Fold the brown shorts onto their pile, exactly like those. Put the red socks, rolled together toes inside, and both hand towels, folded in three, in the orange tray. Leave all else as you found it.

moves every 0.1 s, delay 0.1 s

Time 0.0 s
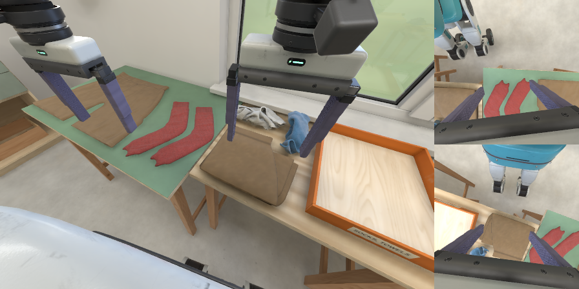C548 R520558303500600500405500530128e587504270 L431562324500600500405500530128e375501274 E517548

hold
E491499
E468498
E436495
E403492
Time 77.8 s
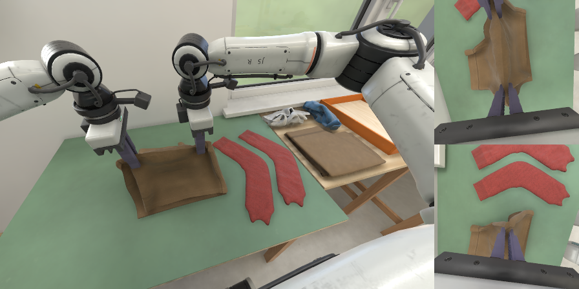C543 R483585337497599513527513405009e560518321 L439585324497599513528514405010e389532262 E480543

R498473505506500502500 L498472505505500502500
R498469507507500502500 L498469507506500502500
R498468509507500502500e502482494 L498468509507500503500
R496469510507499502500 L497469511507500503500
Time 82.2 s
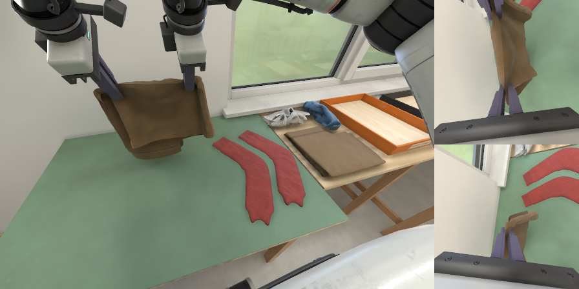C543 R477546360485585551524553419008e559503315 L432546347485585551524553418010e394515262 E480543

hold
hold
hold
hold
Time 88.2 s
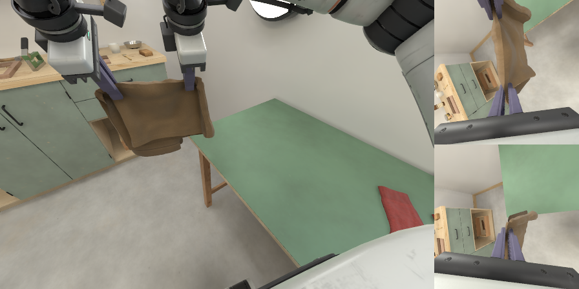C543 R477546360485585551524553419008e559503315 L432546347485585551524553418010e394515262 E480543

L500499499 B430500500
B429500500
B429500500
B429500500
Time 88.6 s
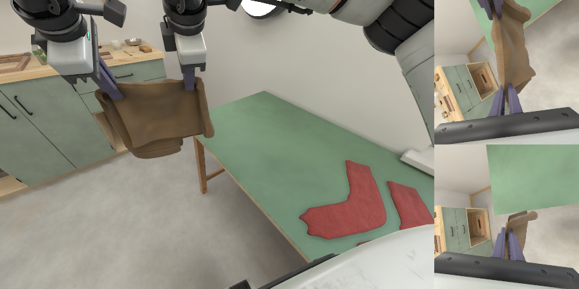C543 R477546360485585551524553419008e559503315 L432546347485585551523553418010e394515262 E480543

B430500500
B432500500
B435500500
B438500500
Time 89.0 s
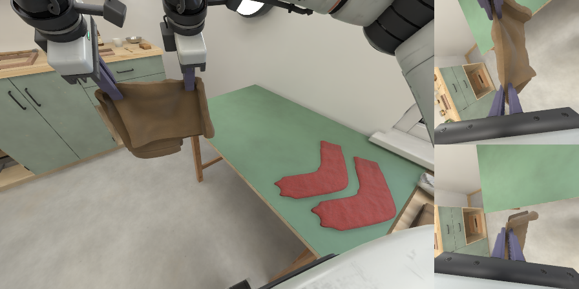C543 R477546360485585551524553419008e559503315 L432546347485585551523553418010e394515262 E480543

B441500500
B445500500
B449500500
B454500500
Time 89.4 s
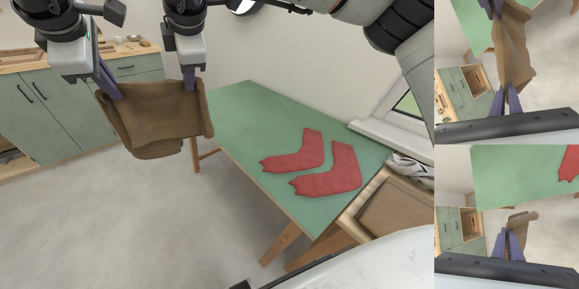C543 R477546360485585551524553419008e559503315 L432546347485585551523553418010e394515262 E480543

B459500500
B465500500
B472500500
B478500500
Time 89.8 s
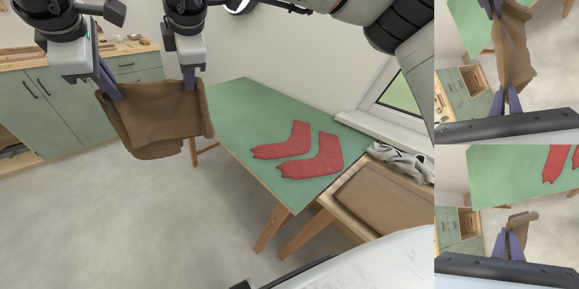C543 R477546360485585551524553419008e559503317 L432546347485585551523553419010e393515263 E480543

B484500500
B491500500
B497500499
B500500495
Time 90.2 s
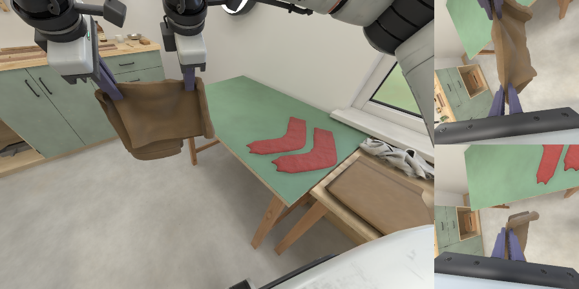C543 R477546360485585551524553419008e559503315 L432546347485585551523553419010e394515262 E480543

B500500487
B500500479
L501499500 B500500471
R501500500 B500500463
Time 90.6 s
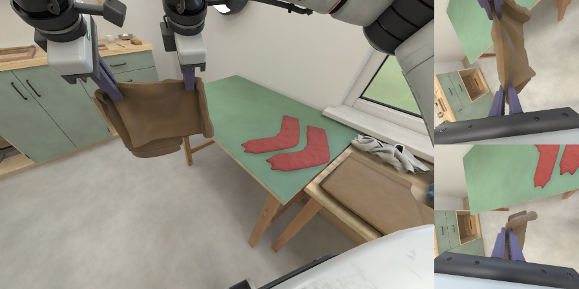C543 R477546360485585551524553419008e558503316 L432546347485585551524553418010e393515260 E480543

L501499500 B499500456
L502499500 B499500449
R501499500 B500500443
B500500438
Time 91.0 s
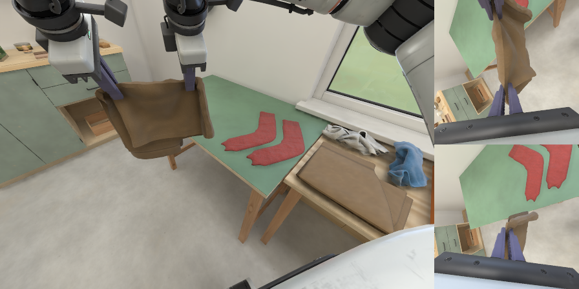C543 R477546360485585551524553419008e557503316 L432546347485585551524553418010e393515259 E480543

B500500433
R501499499 B500500428
L501499500 B500500425
R501500500500501500500 B500500422
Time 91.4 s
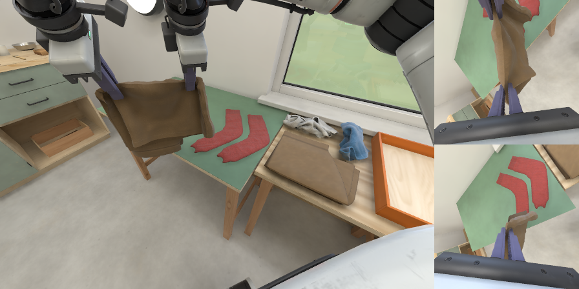C543 R477546360485585551524553419008e557503317 L432546347485585550524553418010e393515259 E480543

L500499500501501500500 B500500420
B500500419
B500500419
B500500420
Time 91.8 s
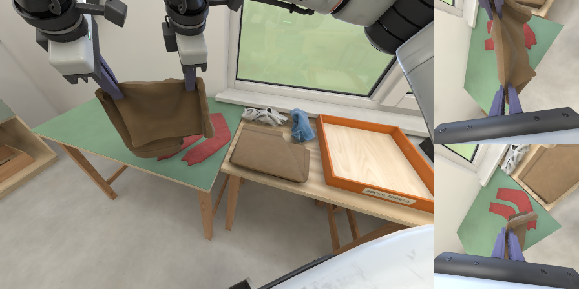C543 R477546360486585551524553418008e560503315 L432546348485585551523553418010e394515262 E480543

B500500421
B500500423
B500500426
B500500430
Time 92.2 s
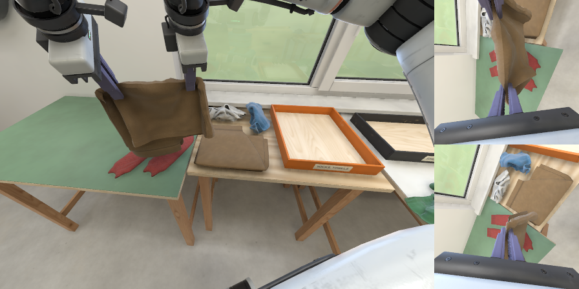C543 R477546360485585551524553418008e557503317 L432546348485585551523553418010e393515259 E480543

B500500435
L500500499500500500500 B500500440
R499499500 B500500446
B500500452
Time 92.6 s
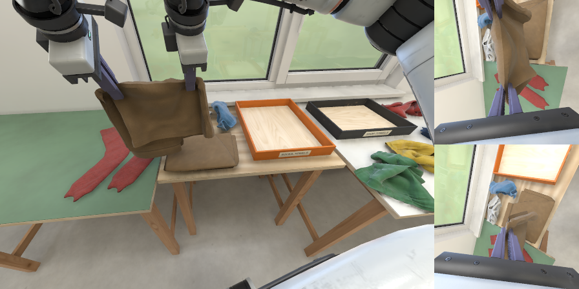C543 R477546360485585551524553418008e558503316 L432546347485585551523553418010e393515259 E480543

L499499499 B500500459
B500500466
R499500499 B500500473
B500500481
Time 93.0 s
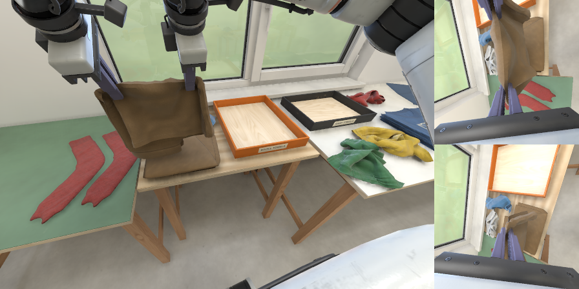C543 R477546360486585551524553418008e558503316 L432546347485585551523553418009e393515261 E480543

B500500490
R499499500 L499499499
hold
hold
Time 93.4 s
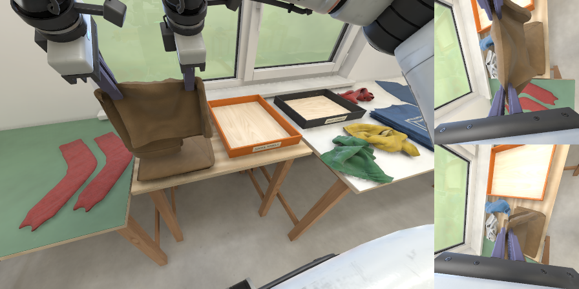C543 R476546360486585551524553418008e559503315 L432546347485585551523553418009e394515262 E480543

L500500500
hold
hold
hold
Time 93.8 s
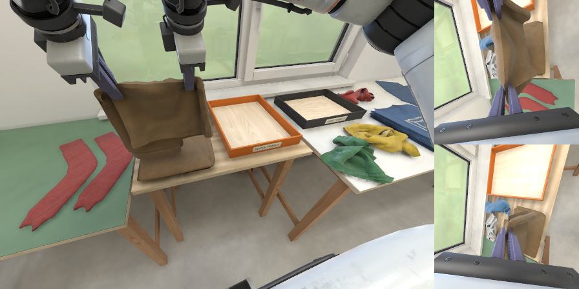C543 R476546360486585551524553418008e559503315 L432546347485585551523553418009e394516261 E480543

hold
hold
hold
hold
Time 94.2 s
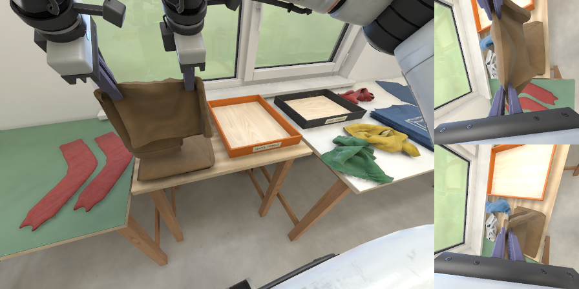C543 R476546360486585551524553418008e559503315 L432546347485585551523553418009e394516261 E480543

E512499
E537497
E563495
E575493
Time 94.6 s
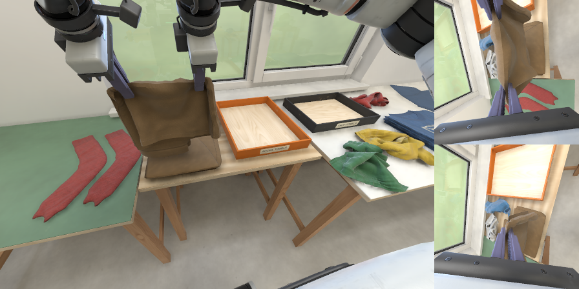C543 R488546361490585552517553417008e566503309 L442546352490585552516553417009e397516270 E485543

E564494
hold
hold
hold
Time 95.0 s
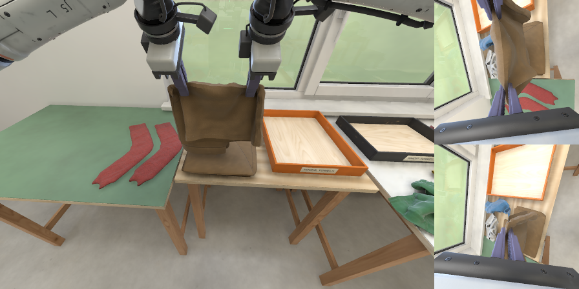C541 R522547359504585553495553415008e584503289 L475547362503585553494553415009e410516294 E500541

hold
hold
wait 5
R501498503501500500500 L501498503501500500500
R503496507 L503496508
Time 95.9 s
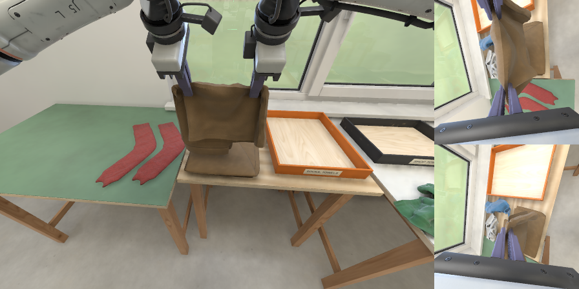C541 R522547359504585553494553415008e584503288 L476547362504585553494553415009e411516295 E500541

R505495512502500500500 L504494512502500500500
R505494515503501500500 L505493515504500500500
R507493518504501500500 L506493519505500500500
R508493522505500500500 L506492522505500500500
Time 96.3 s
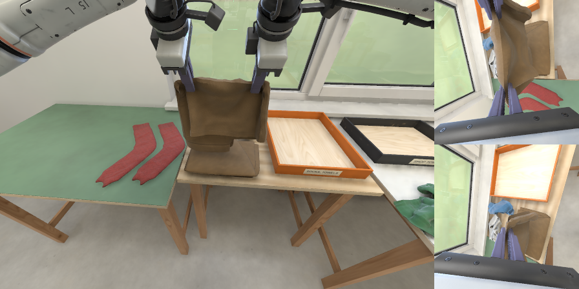C541 R524544365504583556494556417008e584504288 L478544368504583556494556418009e415515296 E500541

R508494524505500500500 L507492524505501500500
R507494523505501500500 L506493524505501499500
R506494523505500500500 L505495524505500499500
R505495524505500499500 L504496523505500500500
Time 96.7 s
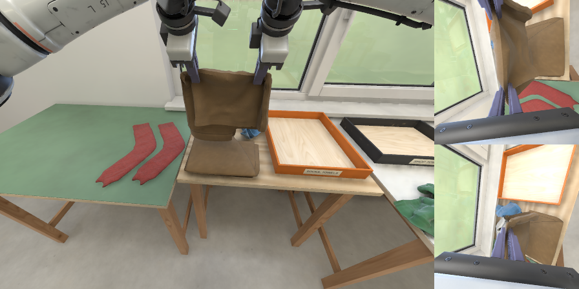C541 R528542375504579561494561421008e583505290 L481541378505579561494562421009e421515297 E500541

R505497524505501499500 L504497524505500500500
R504498524505501500500 L503498524505500500500
R503499524505500500500 L502499524505500500500
R503500524505500500500 L502499524505500500500
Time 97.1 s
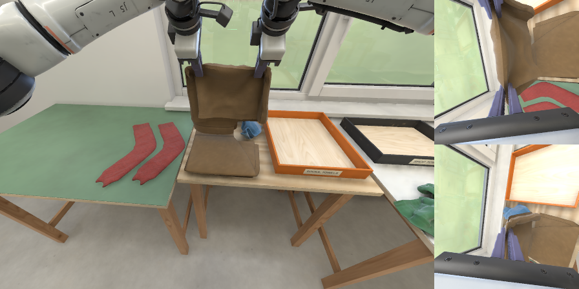C541 R529541384505575566494566425008e580507291 L482541388505575566494566425009e425516298 E500541

R502501524504500500500 L501500524504500499500
R502502524504500499500 L501501525504500499500
R502502524505500499500 L501503525505500500500
R502503524505500500500 L502504524505500500500
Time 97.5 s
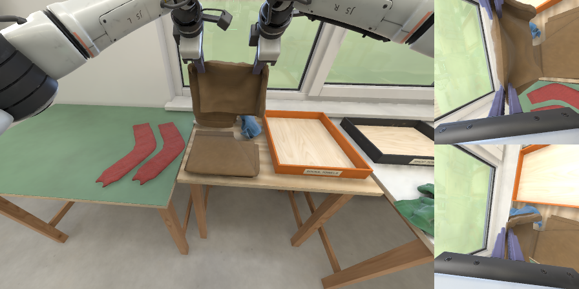C541 R530541395505572570495570429008e576509294 L483541399505572570495570429009e431517299 E500541

R503504524504501500500 L502504524504500500500
R502505524504501500500 L502505524504500500500
R502505521504500500500 L501505522504500500500
R501504518504500500500 L501505518504500500500
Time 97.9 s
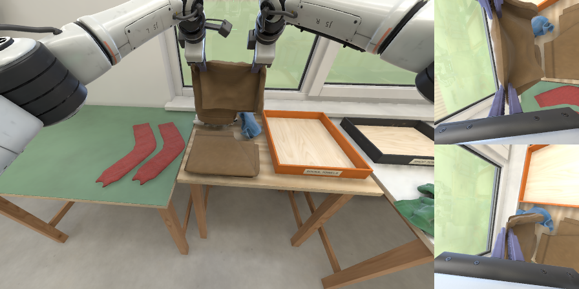C541 R531544406506568573495574433008e570513297 L484543409506567574495574433009e440519300 E500541

R501503514503500500500 L501503513
R501503509502500499500 L500502510502500500500
R501501504 L501501505
R500500501501500500500
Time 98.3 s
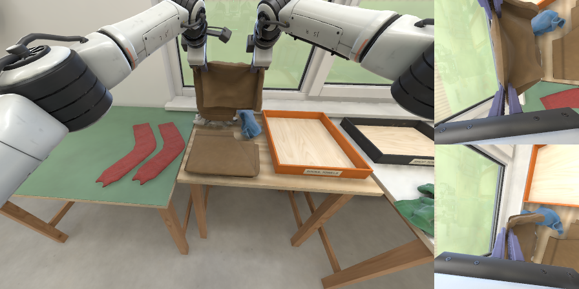C541 R531546412506565576495576435008e566516298 L484545416506565576495576435009e448521300 E500541

R500499500
L500499500
hold
hold
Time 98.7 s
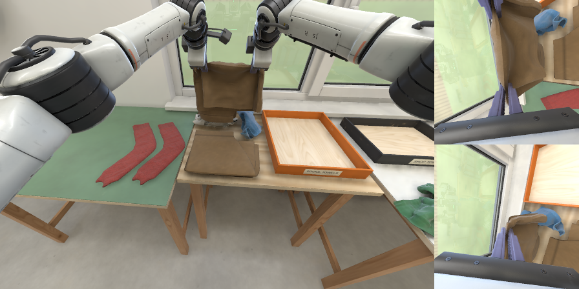C541 R531546413506565576495576436008e566516298 L485546416506564576495576436009e448521300 E500541

hold
hold
hold
hold
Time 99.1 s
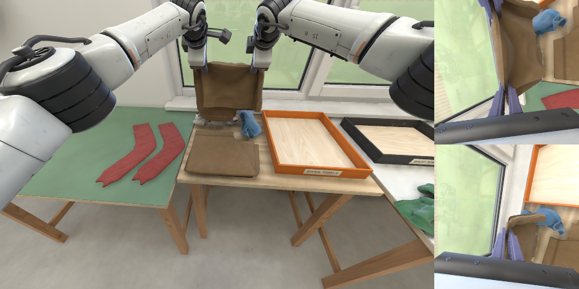C541 R531546413506564576495576436008e566516298 L485546416506564576495576436009e448521299 E500541

hold
hold
hold
hold
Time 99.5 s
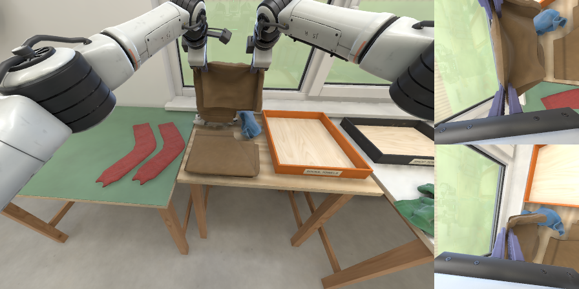C541 R531546413506564576495576436008e566516298 L485546416506564576495576436009e448521299 E500541

hold
hold
hold
hold
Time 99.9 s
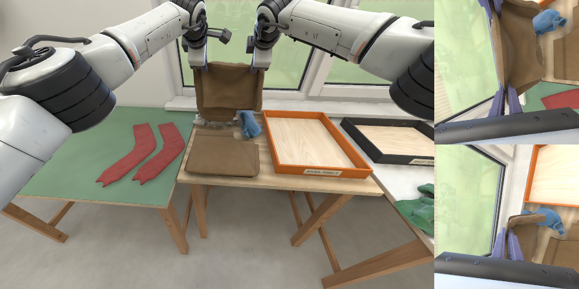C541 R531546413506564576495576436008e566516298 L485546416506564576495576436009e448521299 E500541

hold
hold
hold
hold
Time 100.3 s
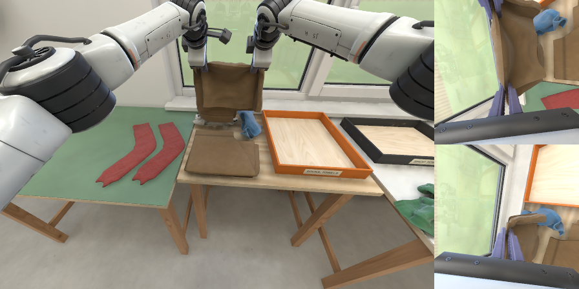C541 R531546413506564576495576436008e566516298 L485546416506564576495576436009e448521299 E500541

hold
hold
hold
hold
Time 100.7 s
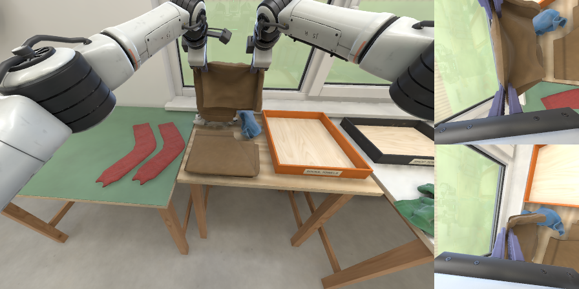C541 R531546413506564576495576436008e566516298 L485546416506564576495576436009e448521299 E500541

hold
hold
hold
hold
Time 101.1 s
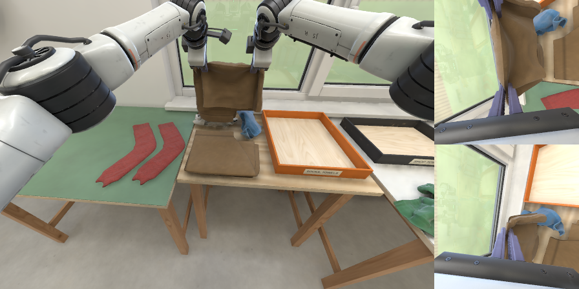C541 R531546413506564576495576436008e566516298 L485546416506564576495576436009e448521299 E500541

R500502498 L499501498
R500504495 L499504495
R500507493 L499508493
R500510491 L499510491
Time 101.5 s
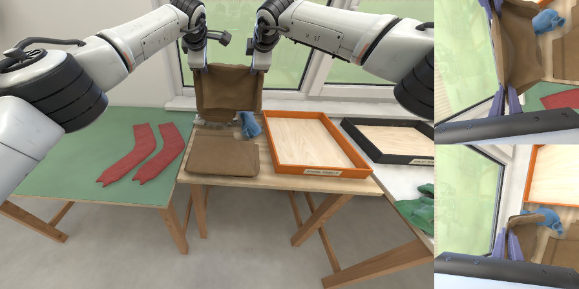C541 R531548411506564576495577436008e569516298 L484548414506564576495577436009e443522301 E500541

R500514489 L499513489500499499500
R500515487e515499496 L499515487
R499516487 L498516486
R499516487 L498517486
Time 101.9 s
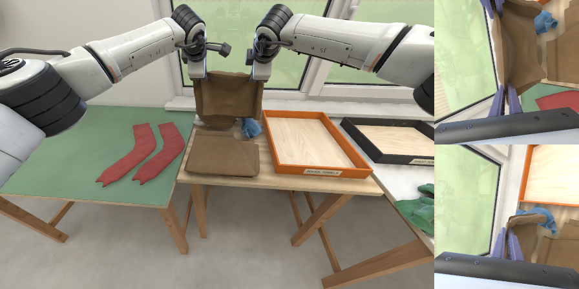C541 R531554406506564577495577436008e575516297 L484554409506564577496577436009e432525301 E500541

R500518488 L499518487
R500519488 L499519488
R500519489 L499519489
R499519489 L499519489
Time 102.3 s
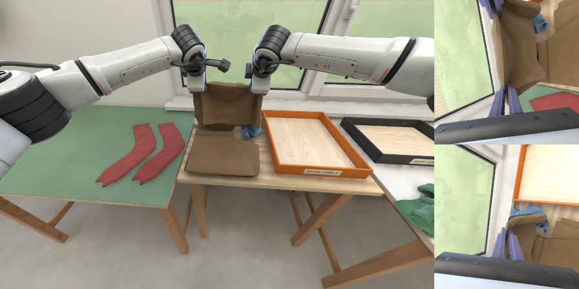C541 R531562400506564576495577436008e580519296 L484562404506564577496577436009e425529301 E500541

R500518488 L499518488
R500516487 L499515487
R499512486 L499512486
R499509484 L498510484
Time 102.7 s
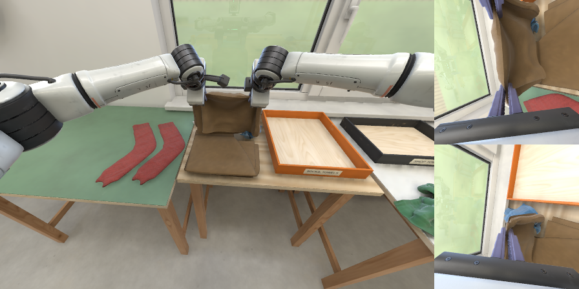C541 R530569395505564576495577436008e583521295 L483569399506564577496577436009e421531301 E500541

R499507481e508497496 L498508481
R499506479e509495495 L498505480499500500500
R499505479499501500500e508498496 L498505479
R499506479e509505497 L499506478
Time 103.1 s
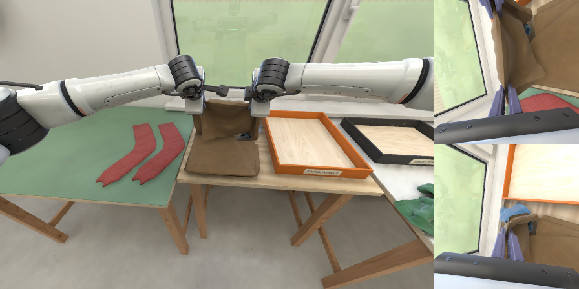C541 R530572387506564576495577436008e587520294 L483572390506565576496576436009e416533300 E500541

R498507479499500500500e510511498 L498507479499500501500
R499508480499500500500e510515499 L498507480
R499509481499500500500e509516499 L499509481499500500500
R499509482e507514499 L499510482499500500500
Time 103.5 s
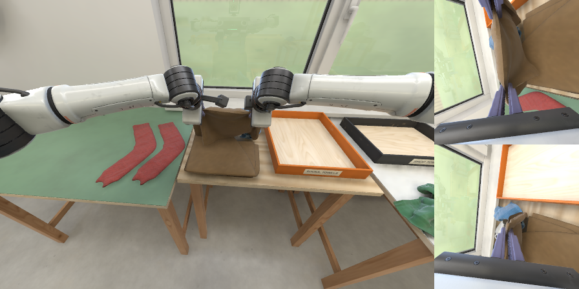C541 R529576377505566575495575434008e592526293 L482576380506565575496576435009e410534298 E500541

R499508485e504514500 L498509484
R499508487499500500500e504515500 L499507487499500500500
R499507490e503513500 L499506490
R500504493e501508500 L499505493
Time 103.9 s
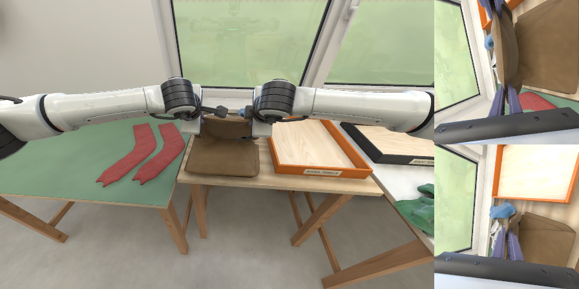C541 R528580371505567574495574433008e594532292 L481580374506566575495575434009e407535297 E500541

R500502496e501506500
Re500501500 L500500499
hold
hold
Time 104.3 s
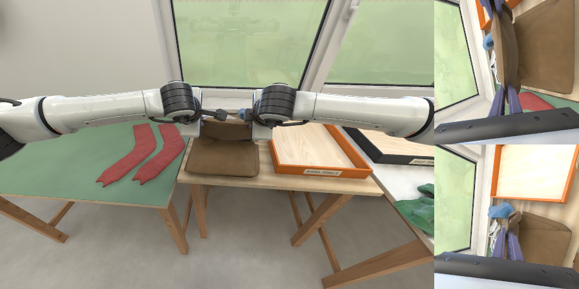C541 R528580370505567574495575434008e595533292 L481580373506567574495575434009e407535297 E500541

hold
hold
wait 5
R500501497e501504500 L499501497
R500502494e501508500 L499502494
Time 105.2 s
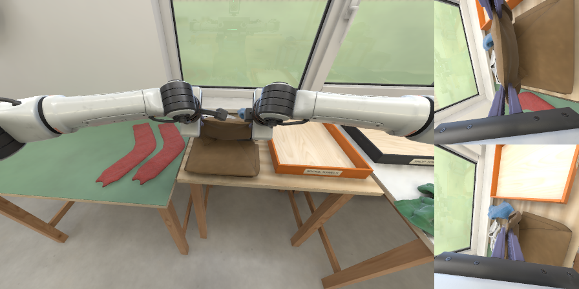C541 R528580370505567574495574433008e595533292 L481580373506566574495575434009e407535297 E500541

R499503491500501500500e501509500 L499503491499500500500
R499505489e501513500 L498505489
R499506487e502517499 L498506487e498501499
R500507485499500500500e503518498 L499508485499500501500e498502499
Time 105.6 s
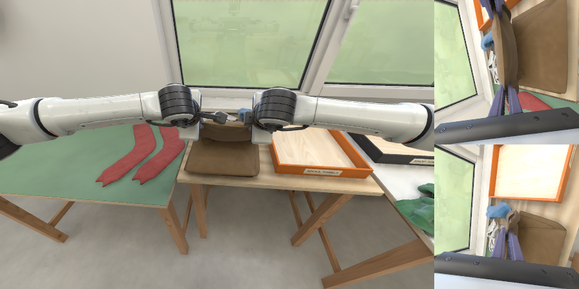C541 R528582366506567574495574433008e595537292 L481582370506567574496574433009e406536296 E500541

R500509484e502518498 L499509484e497505499
R499510485e501519498 L498510485
R498510486e500518498 L498510486499499500500
R499511486499500500500e498519498 L498511486
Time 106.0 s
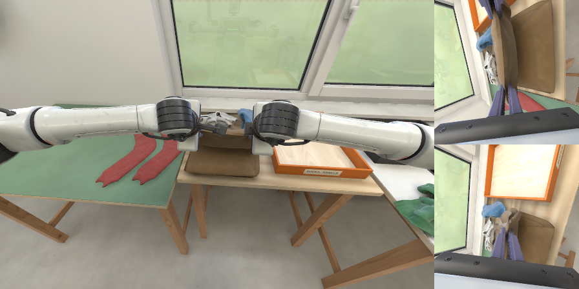C541 R528586360505568573495574432008e596546291 L481586363506568573495574432009e404538296 E500541

R500512487e499518497 L499511486
R499513487e498518497 L499512487499500501500
R499513487499501500500e499517497 L499513488
R499514488e500518496 L499514488499500500500
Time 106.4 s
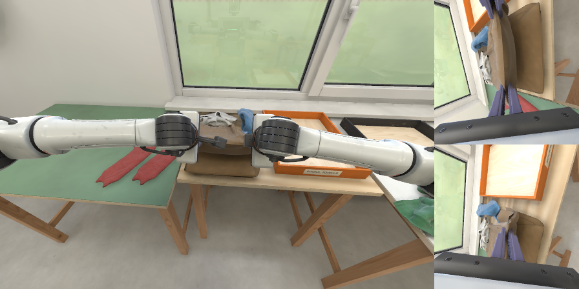C541 R527591354505569573495573432008e596554290 L480591357505569572495573431009e403540295 E500541

R499514489e498517496 L499514489
R499515490e500517495 L499515490
R500515492e500516494 L499515491
R500516492e500515494 L499516492
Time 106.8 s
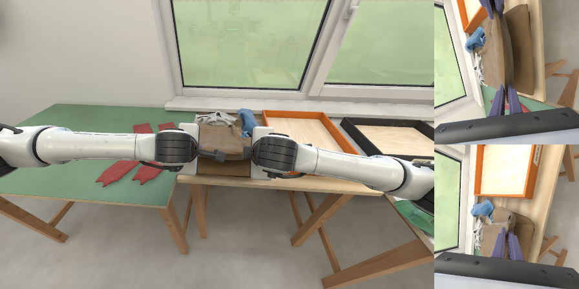C541 R527599348506569572494572431008e596563287 L480598352505569572495572431009e402544295 E500541

R500514493e500513495 L499514494
R500512495e500512495 L499512495
R500509497e500509496 L499509496
R500507498e501506497 L500507497
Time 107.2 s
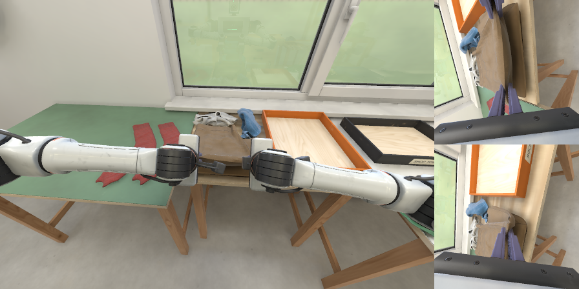C541 R526605346506569572494572431008e596568285 L479604349505569572495572431009e402547294 E500541

hold
R500501499
hold
R500500500
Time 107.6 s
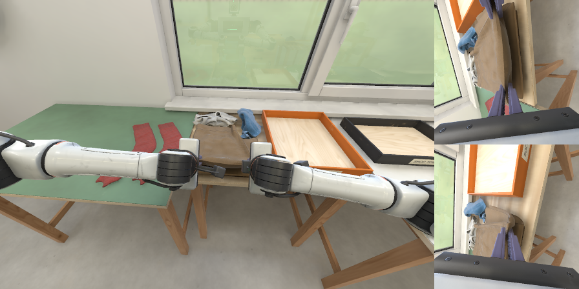C541 R526606345506569572494572431008e596569285 L480606349505569572495572431009e402548294 E500541

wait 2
L499500500500500500508
R500500500499499500516 L499501499499500500515
R500500499
R501501499500500500524 L500501499500501500523
